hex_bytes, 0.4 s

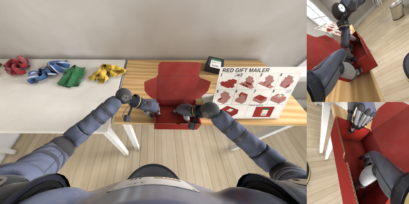R 156 617 318, 1 100 1, -73 0 69, 67, tips 15 -9 122, 14 103 124, 7 43 74, -10 40 66, -21 40 59. L 9 579 311, 20 98 2, -98 20 1, 0, tips 16 -37 123, 17 -57 123, 7 -47 62, -10 -43 56, -22 -42 51. Base. Head 0 55. Camera 1431, 0 82 58, 100 0 0

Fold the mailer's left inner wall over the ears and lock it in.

7FF7FF7D780080080075D8118088038008008008008008008008008008008008007FD7F77D7800800800FFF800800800800800800800800800800800800800800800800800800800800
